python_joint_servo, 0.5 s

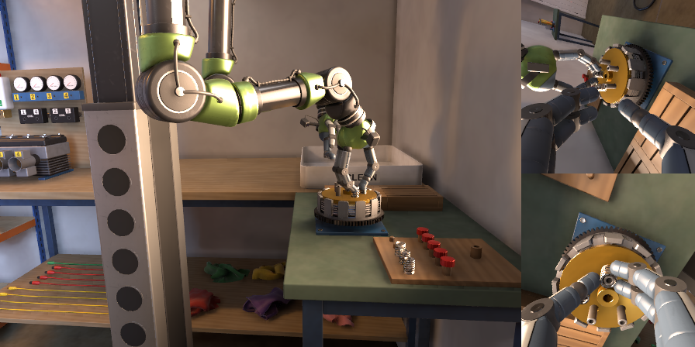R joints -36 -10 107 -8 -58 -168, 401 -2 957, 0 0 -100, -90 -44 0, 12, tips 0 -17 146, 12 11 147, -12 13 147. L joints 23 -13 110 20 -108 -97, 362 173 1015, 9 -87 -48, -20 46 -87, 21, tips 0 20 145, 12 -18 146, -12 -18 146. Torso joints 811. Base. Camera 296 -873 1167, -13 97 -20, 99 12 -3
right.servo_j([-0.632, -0.172, 1.865, -0.139, -1.004, -2.930])
right.gripper.move(0.012)
right.move_thumb(0.000, -0.017, 0.146)
right.move_index(0.012, 0.011, 0.147)
right.move_middle(-0.012, 0.013, 0.147)
left.servo_j([0.395, -0.225, 1.920, 0.348, -1.887, -1.687])
left.gripper.move(0.021)
left.move_thumb(0.000, 0.020, 0.145)
left.move_index(0.012, -0.018, 0.146)
left.move_middle(-0.012, -0.018, 0.146)
torso.move(0.811)
base.move(0.000, 0.000, 0.000)

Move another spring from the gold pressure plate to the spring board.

right.servo_j([-0.633, -0.171, 1.917, -0.135, -1.056, -2.938])
right.gripper.move(0.000)
right.move_thumb(0.000, -0.008, 0.143)
right.move_index(0.012, 0.007, 0.145)
right.move_middle(-0.012, 0.007, 0.145)
left.move_middle(-0.012, -0.017, 0.146)
